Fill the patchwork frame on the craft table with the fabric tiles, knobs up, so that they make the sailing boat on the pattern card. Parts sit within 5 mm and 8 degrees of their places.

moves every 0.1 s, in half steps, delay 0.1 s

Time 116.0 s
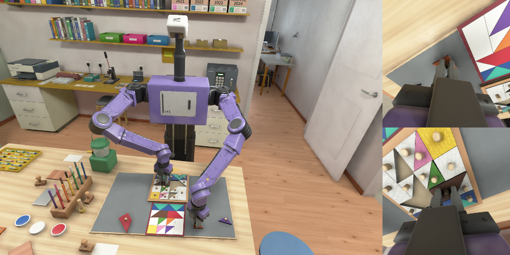C531 R469723463500600500405500532023e398623457 L515724398500600500427500568010e561621450

L500500500500500500497
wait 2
R500498500 L500498500
R500496500 L500494500
R500486500e493496502 L500484500
R498478499 L500474503
R495468493 L496462507500506500500
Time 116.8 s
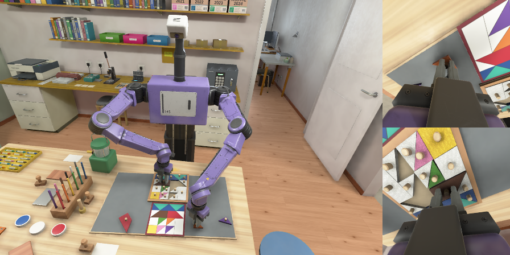C531 R469721463500600500405500532023e398622457 L515722398500600500427500568010e561620450

R489464485500498500500 L491458516502512501500
R476466466500496500500 L480460533500526500500e520470501
R464472444500494500500 L471468552500542500500e520476501
R446480416500490500500 L456476575500562500500e519478503
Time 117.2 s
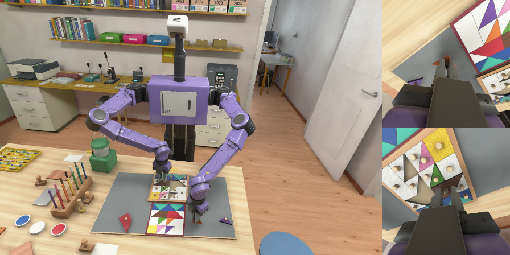C531 R466715458500600500405500531023e394618458 L513716403500600500436500577010e565614450

R433488394500486500500e452484525 L443484596500578500500
R422492376500484500500e454488526 L433490614500592500500
R414498364500484500500e461496524 L426498624500602500500
R409502357499484502500e476500516 L422500629502606501500
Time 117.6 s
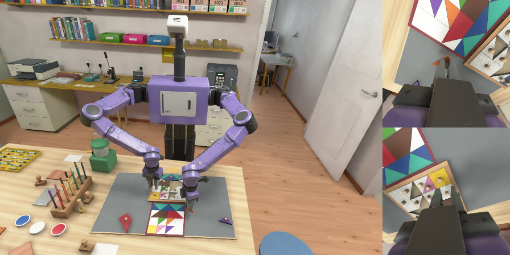C531 R454714439500600500403500523023e386615462 L502714420500600499480501598010e566612450

R409506357499482502500e485508511 L424502630502606501500
R414512364499482502500e502516501 L428504625500600500500
R421518375500484500500e507524498 L434506615500592500500
R432522395500486500500 L444508597500580500500
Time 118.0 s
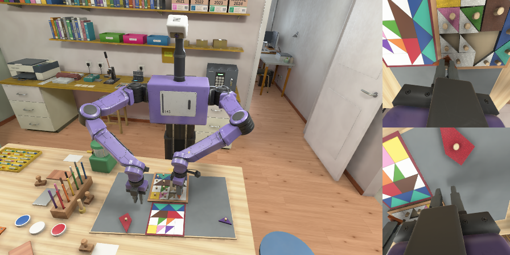C531 R439716416500600501401500513023e385617463 L490714441500600499538501592010e560612449

R445522414 L454510580501564498500
R462518437497492500500 L466506558500548500500
R473516455497494500500 L477506541500532500500
R485510474 L486504525502520501500
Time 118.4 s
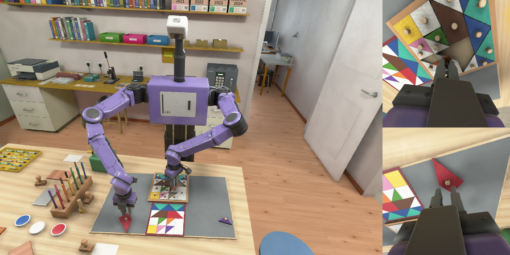C531 R431719404500600500400500508023e388621461 L484715452500600500566500575010e554614448

R492506485 L494502513
hold
L499500502500502500500
hold
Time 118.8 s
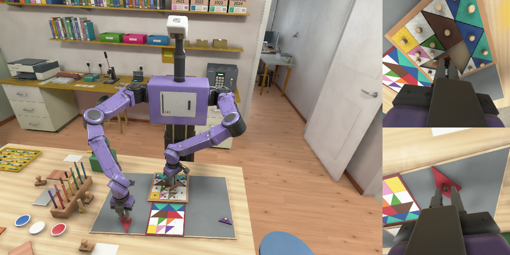C531 R430720402500600500400500507023e389622461 L483716454500600500569500573010e553614448

hold
hold
R500506500 L500508500
R500512500 L500516500
R500518500 L500524500
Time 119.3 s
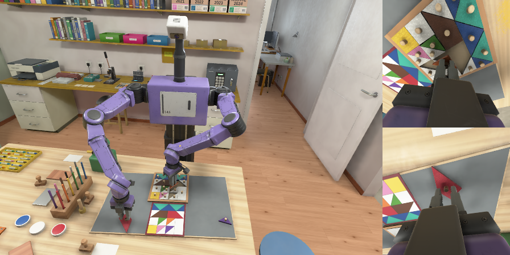C531 R430720402500600500400500507023e389622461 L483716454500600500569500572010e553614448

R501518498 L500526500
R500516500 L500524500e497522503
R502514501e504514501 L500520500
R500510500 L498514499
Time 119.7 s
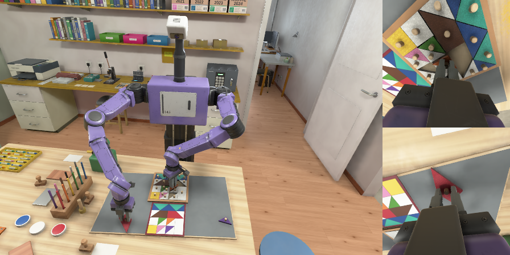C531 R430723402500600500400500507023e390623460 L483720454500600500569500572010e551617448

R500508500 L498512496
L498508493
L498508496
hold
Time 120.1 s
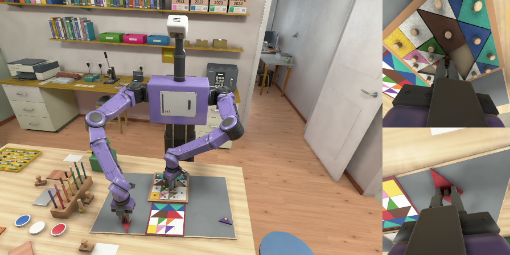C531 R430724402500600500400500507023e390625461 L482722453500600500569500572010e551620449

L500502500
hold
hold
R500500500500500500485 L500502500500500500513
hold
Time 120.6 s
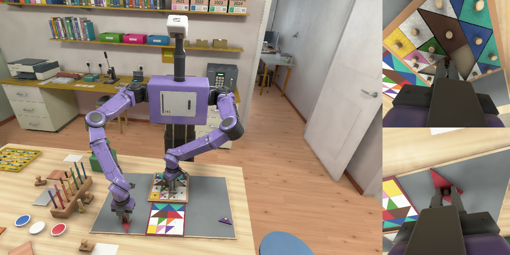C531 R430724402500600500400500507022e390625461 L482723453500600500569500572010e551620449

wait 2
R500500500500500500497
hold
R502498501 L500498500
R502496501 L500496500
R500488500 L500490500
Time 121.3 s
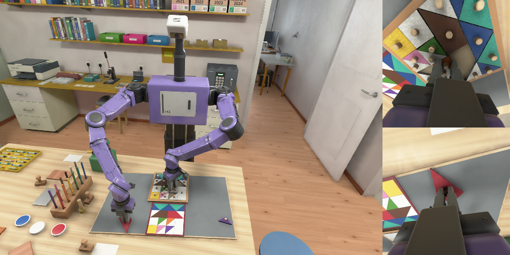C531 R430724402500600500400500507010e390625461 L482723453500600500569500572023e551620449

R500478500 L500482500
R503468503500498500500 L503472497
R508460509500496500500 L509464492500504500500
R521458521500492500500 L524464484500508500500
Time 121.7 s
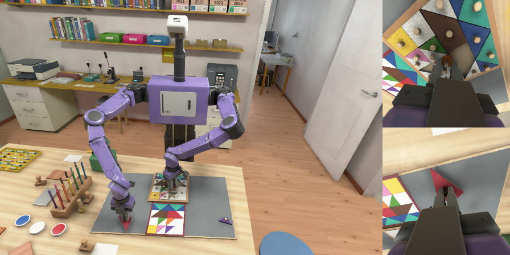C531 R431720402500600500400500506010e389622461 L482719452500600500570500572023e552617448

R535464539502484501500 L543468472500516500500e553478504
R555472559502476501500e488482505 L568476456500526500500
R575480579502468501500e492486503 L591484439500534500500
R592488596500460500500e503492497 L610492423500542500500
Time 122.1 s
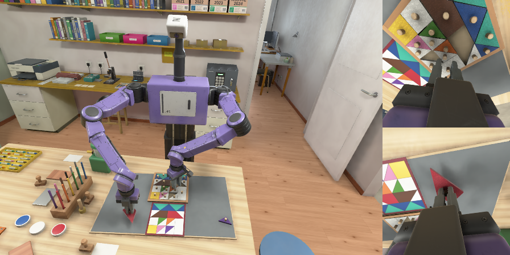C531 R437715409500600500400500497010e387618461 L490715447500600500576500565023e559614449

R601494609500454500500e512494492 L623496414500548500500
R609498619501452498500e527498484 L633500409500552500500
R612500621501450498500e537500479 L637500407498554499500
R613500623501450498500e548508475 L638502406498554499500
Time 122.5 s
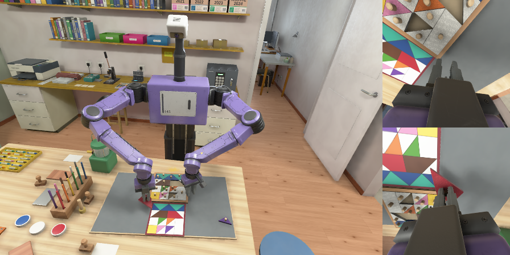C531 R454714427500600500404500472010e388617461 L510714433499600500591501542023e575613453

R612500621500450500500e562512472 L638504406498554499500
R609504619502452501500e570518471 L633510409500552500500
R601506609502456501500 L625516415498548499500
R589508596501460498500 L608520425498542499500
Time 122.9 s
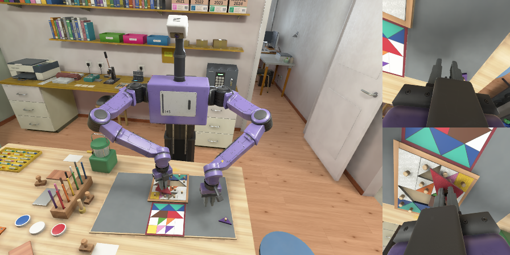C531 R474714449499600500418499443010e401620455 L535715416499600501600501509023e590615461

R575508581501466498500 L591522439498536499500
R557508563501474498500 L569522451500528500500
R540506545500482500500e541514493 L549518466498522499500
R525504530500488500500 L533514478498514499500
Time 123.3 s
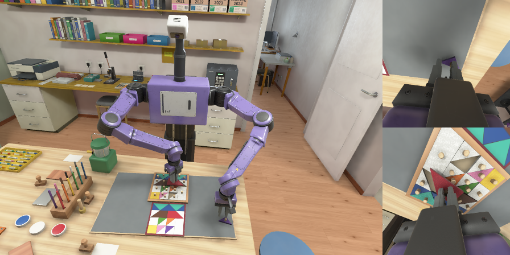C531 R484716460500600500428500431010e410621453 L547719407499600501600501493023e591617462

R515502519 L519508487498508499500
L509504492
hold
hold
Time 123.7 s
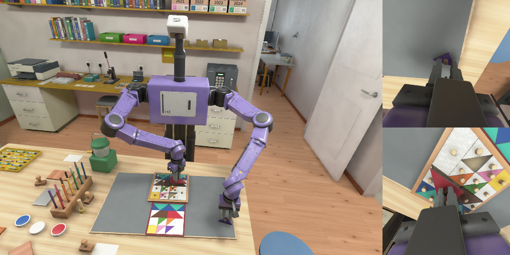C531 R487716463500600500430500428010e413623452 L551720405500600500599500488023e591619462

R500500500
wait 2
R500508500 L499504502
R498516499 L499510502
R498522499 L499516502
R500524497 L500518500
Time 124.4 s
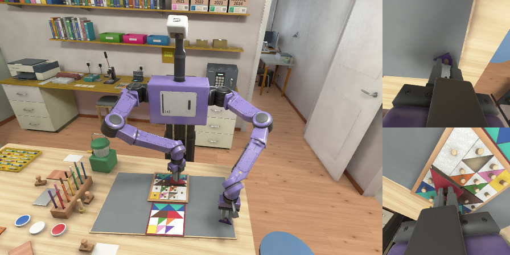C531 R487718463499600500430500428010e414624452 L551721405500600500599500488023e590619462

R500522500 L500516500
R500520500 L500512500
R500516500 L500508500
R500512500 L500506500
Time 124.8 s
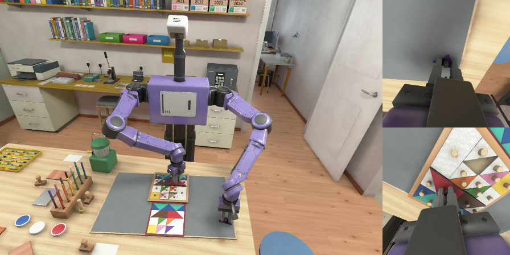C531 R487721463500600500430500428010e415626453 L551724405500600500599500488023e589620462

R500510500
hold
R500504500
hold
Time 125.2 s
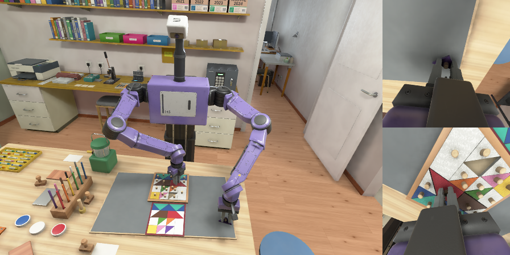C531 R487723462500600500430500428010e415626453 L551724405500600500599500488023e589621461

hold
R500502500500502500513 L500500500500500500485
hold
hold
hold
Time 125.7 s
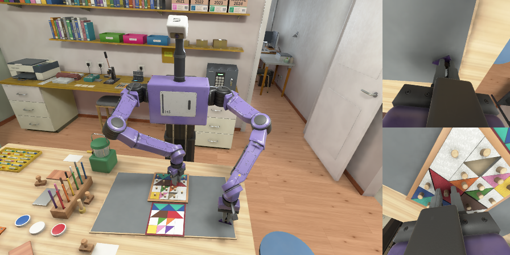C531 R487723462500600500430500429023e415627453 L551724405500600500599500488010e589621461

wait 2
R499498502 L500498500
R499496502e496504502 L500496500
R500490500 L500488500
R500482500 L499478502
R497472500 L495468503e513488509
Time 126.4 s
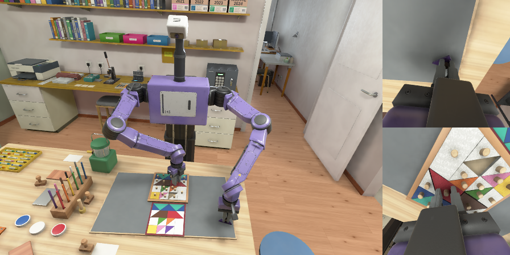C531 R487722462500600500430500429023e414626453 L551723405500600500599500488010e590620462

R492464501 L489460506500496500500
R480460501 L477460512500490500500
R462460504e458470503 L458464521500482500500
R442464505e438474510 L434472536500472500500
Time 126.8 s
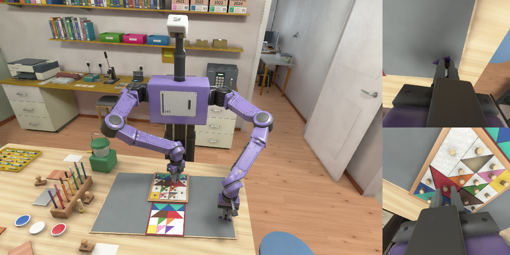C531 R486717463500600500430500429023e413623452 L549718406500600500599500490010e591618463

R421470505e418474518 L410480546500460500500
R404474507e404470528 L389488557502452501500
R391476509e394470540 L375494564502446501500
R384478508e389468552 L367496570502442501500
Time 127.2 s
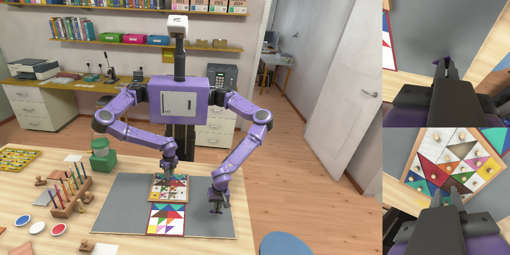C531 R475712463500600500430500429023e400618455 L536714412500600500600500510010e589614460

R381478508e385468565 L366498571500440500500
R380480510e383472579 L365500573500438500500
R380480510e390472590 L365500573500438500500
R384480508e395480602 L369502571502442501500
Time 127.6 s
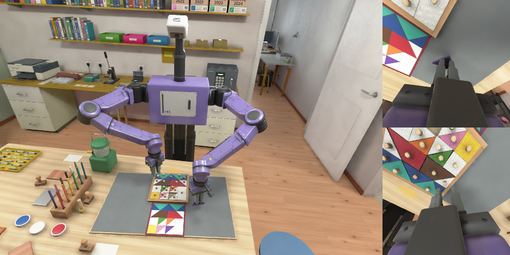C531 R453708465500600500430500429023e376612469 L511714425500600500589500546010e574612452

R393480507 L376504567502446501500
R406484508 L392508557502452501500
R420486507 L410508549500458500500
R438490504 L432508536500468500500e440506493
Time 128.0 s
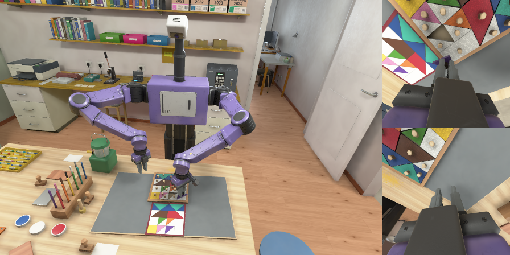C531 R437705466501600500430500429023e365610483 L493714435500600500573500568010e561612449

R456492504 L449506528500476500500e460510497
R472496502 L467504516502486501500e474512499
R483498501 L484504510502492501500e487504499
L493502505
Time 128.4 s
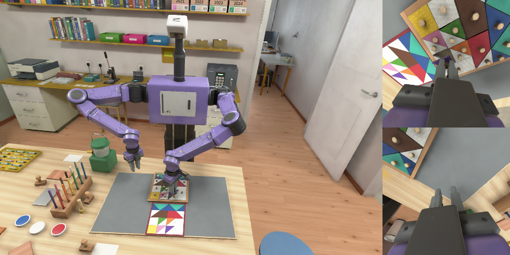C531 R428703467500600500430500429023e359610494 L483715440500600500561500579010e552613448

L497500503499498502500
L499500502
hold
L501500498500500500500
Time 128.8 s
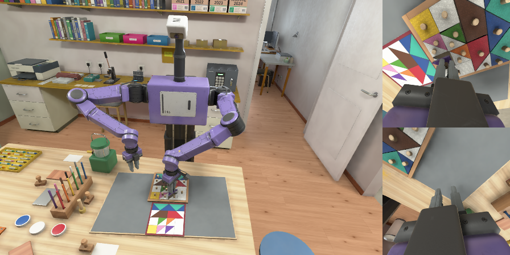C531 R427703467500600500430500429023e358610495 L482716441500600500560500580010e551613448

hold
hold
L500508500
L500516500
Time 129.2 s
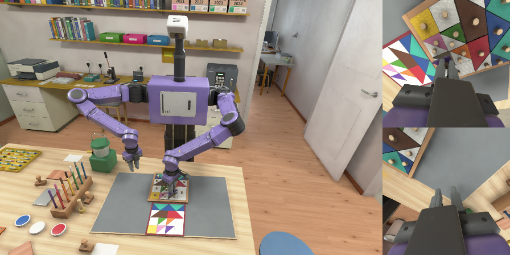C531 R427703467500600500430500429023e358610495 L482716441500600500560500580010e551613448

L500524500
L500524500
L500522500
L500520500
